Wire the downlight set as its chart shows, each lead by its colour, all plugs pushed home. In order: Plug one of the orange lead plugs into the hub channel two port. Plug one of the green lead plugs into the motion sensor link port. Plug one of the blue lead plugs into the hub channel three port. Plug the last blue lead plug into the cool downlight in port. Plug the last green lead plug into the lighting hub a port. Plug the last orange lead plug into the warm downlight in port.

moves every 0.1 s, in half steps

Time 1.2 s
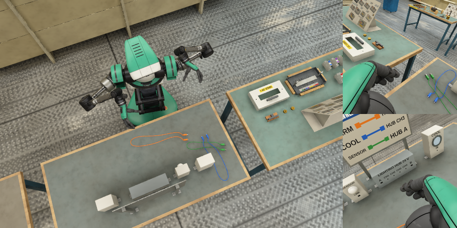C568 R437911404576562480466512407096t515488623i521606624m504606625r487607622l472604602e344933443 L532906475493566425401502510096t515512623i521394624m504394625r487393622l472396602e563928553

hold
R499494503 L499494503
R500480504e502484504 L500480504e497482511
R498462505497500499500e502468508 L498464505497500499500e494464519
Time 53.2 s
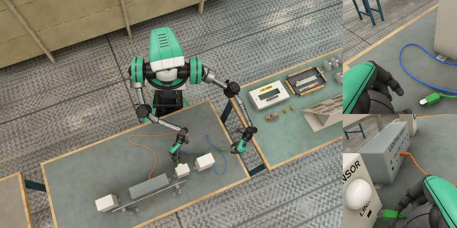C568 R506973348523571433406498465002t516535624i516559625m506545563r489543556l478542551e446942432 L606975368453588505510500600012t516472625i515433626m506457574r490460566l479461559e607933470

R503500496
R508506485499500503500e513486495
R512512476500498504500e526476493
R509510482e520480494
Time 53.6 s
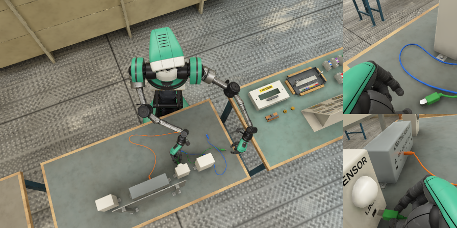C568 R507974344522571433407496464002t516535624i516559625m506545563r489543556l478542551e449940431 L607975368453588505510500600012t516472625i515433626m506457574r490460566l479461559e607933470

hold
hold
hold
R498500496499502498500
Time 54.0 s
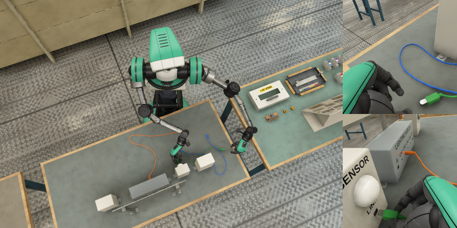C568 R507975344523571433407496464002t516535624i516559625m506545563r489543556l478542551e450939431 L606975368453588505510500600012t516472625i515433626m506457574r490460566l479461559e607933470

R499502494e503492496
R501500493e504488495
R503498492e506486495
R504498491e509486495
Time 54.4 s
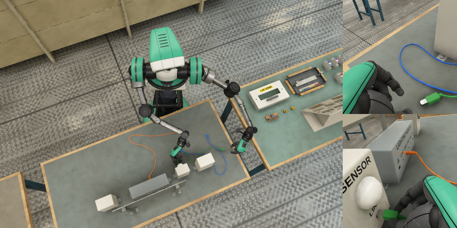C568 R508975342522571433406497465002t516535624i516559625m506545563r489543556l478542551e451937430 L607975368453588505510500600012t516472625i515433626m506457574r490460566l479461559e607933470

R505500493e510486497
R504498491e510486497
R504498491e511486499
Re508492498
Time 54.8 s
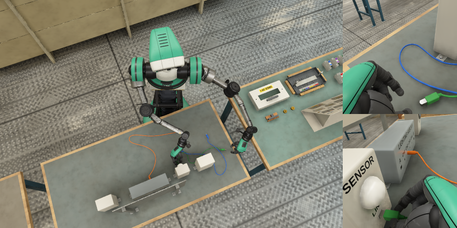C568 R508975341522571433406497465002t515535624i516560625m506545563r489543556l478542551e452934430 L606974369453588504510500600012t516472625i515433626m506457574r490460566l479461559e607933470

R503500494
hold
hold
R499498498t503514495i502485494
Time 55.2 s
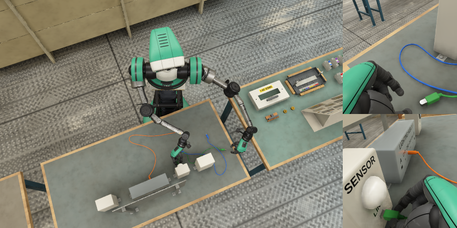C568 R509975341522571433406497465002t515535624i516560625m506545563r489543556l478542551e453934430 L606975369453588505510500600012t516472625i515433626m506457574r490460566l479461559e607933470

R497500499t502511497i501488496
Rt501504499i501496499
Rt499500500i500501500
Rt500499500i500502500
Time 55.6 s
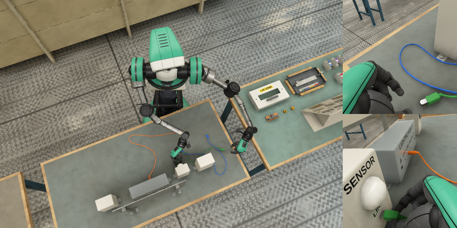C568 R508975341523571433406497465004t515534624i516561625m506545563r489543556l478542551e452934429 L607975368453588505510500600012t516472625i515433626m506457574r490460566l479461559e607933470

Rt500498500i500502500
Ri500502500
Rt500498500
hold
R499500503m500499505r500498504l500499504
R495502512t500499500m500499504r500499503l500499503
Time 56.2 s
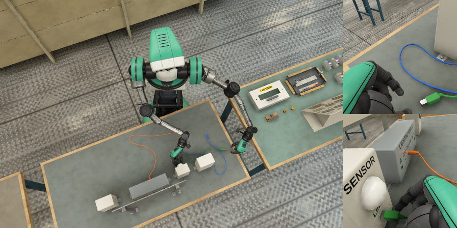C568 R508975341523571433406497465008t515531624i516563625m506545564r490542557l478541552e452934429 L607975368453588505510500600012t516472625i515433626m506457574r490460566l479461559e607933470

R490504519m500499507r500498506l501498506
R490502515i499500500l501500503
Rm500501504l500500503
Rm500500502r500500502l500500502
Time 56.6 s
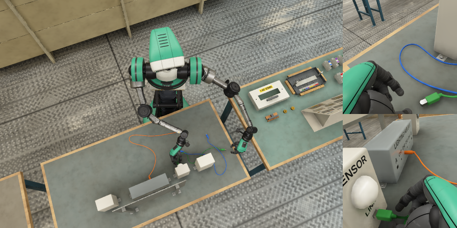C568 R507975343523571433406497465008t515530624i515564625m506544571r490540562l478540557e449935429 L606975368453588505510500600012t516472625i515433626m506457574r490460566l479461559e607933470

R501500502t500503500i500497500m500500504r500500504l501499503
Rt500505500i500495500
Ri501494500
Rt500504500i501494500
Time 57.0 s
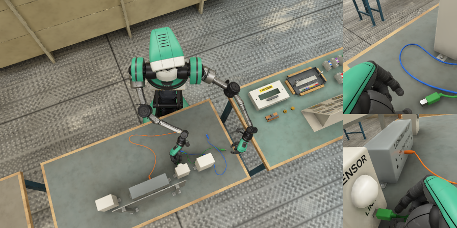C568 R507976344523571433406497465002t515534624i516559626m506544574r490540566l479539560e449936429 L607975368453588505510500600012t516472625i515433626m506457574r490460566l479461559e607933470

Rt500504500i501494500
Rt500504500i500494500
Ri501494499
Rt501504499
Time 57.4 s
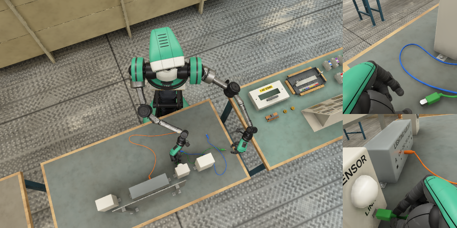C568 R507975344522571433406497465000t515536625i516555626m506544574r490540566l479539560e449936429 L607975368453588505510500600012t516472625i515433626m506457574r490460566l479461559e607933470

Rt501511497i502489496m500500498r500500498l500500498
Rt502517495i503483494m500500497r500500497
Rt502518494i503482493m500500497l501500497
Rt502518493i503481492m500500497r500500497
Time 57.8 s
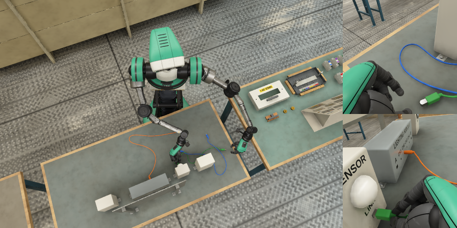C568 R507976344522571433406497465000t515538625i519554626m506544572r490540564l479539558e449936429 L606975368453588505510500600012t516472625i515433626m506457574r490460566l479461559e607933470

Rt501519492i501479491m500500497r500500497l501501497
Rt502519493m500500497
Ri504480492m500500497r500500497l500500498
Rm500500497l500500498
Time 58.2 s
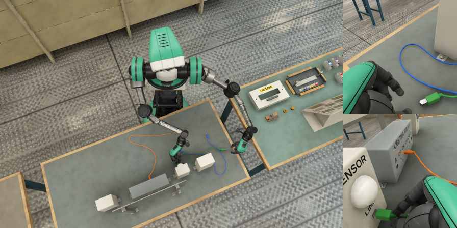C568 R507975344522571433406497465000t514538625i516553626m506544567r490540560l479540554e449936429 L607975368453588505510500600012t516472625i515433626m506457574r490460566l479461559e607933470

Rm500500497r500501497l500500498
R501502497
R502502495m500500497r500501498l500501498
R505502493
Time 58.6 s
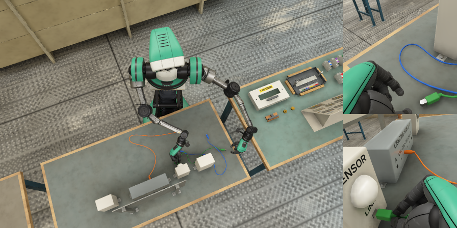C568 R507976343522571433406497465000t514538625i516553626m506544564r490541557l478540552e449936429 L606975369453588505510500600012t516472625i515433626m506457574r490460566l479461559e607933470

R506500490
R507498487m500501499r500501499l500501499
R509498486
R510498484
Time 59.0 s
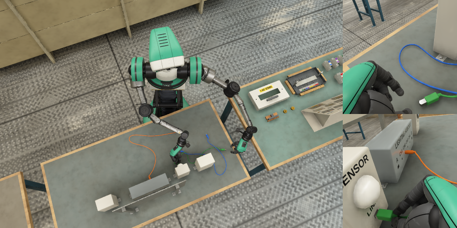C568 R507976343522571433406497466000t513539624i516553626m506545563r490542556l478542551e451935430 L606974369453588504510500600012t516472625i515433626m506457574r490460566l479461559e607933470

R511498483r500502499
hold
hold
hold
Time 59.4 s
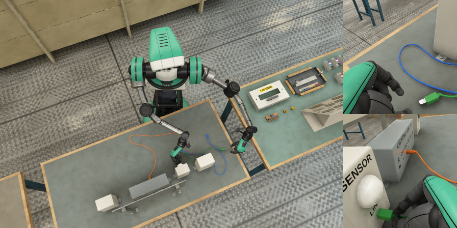C568 R508976342522571433406497466000t513539624i516553626m506545562r490543555l478542551e452935430 L606974369453588504510500600012t516472625i515433626m506457574r490460566l479461559e607933470

R502500495
R497500499
Rt503513495i502486494m500499503r500499502l500499501
Rt502502498i500500498m500499506r500498506l501498505
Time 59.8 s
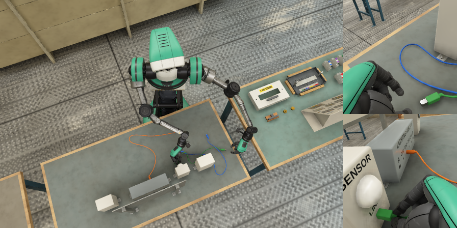C568 R508976342522571433406497465000t513538624i516553626m506544564r490543557l478541551e451935429 L607975368453588505510500600012t516472625i515433626m506457574r490460566l479461559e607933470

Rt502495500i499510501m500499510r500498509l500499506
Rt502494500i499509499r500498507l501499507
Rt502494501i499508500m500500505r500499505
Rt502495500i500503499
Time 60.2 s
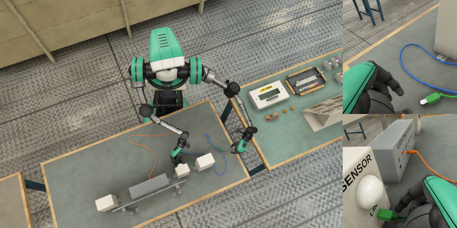C568 R508976342522571433406497465006t515532624i515562625m506544574r490540566l479539559e451935429 L607975368453588505510500600012t516472625i515433626m506457574r490460566l479461559e607933470

Rt501498500i500501500
R499496503t500501500i500499500
R498482510
R494466519
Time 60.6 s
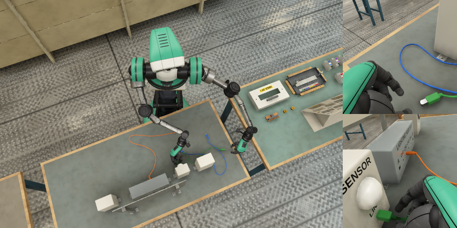C568 R507973343523571433406497465006t515532625i516562625m506544574r490540566l479539559e450935429 L607975368453588505510500600012t516472625i515433626m506457574r490460566l479461559e607933470

R485456533e456488485
R476452549e443484482
R472452558e442488488
R473454557e451492492
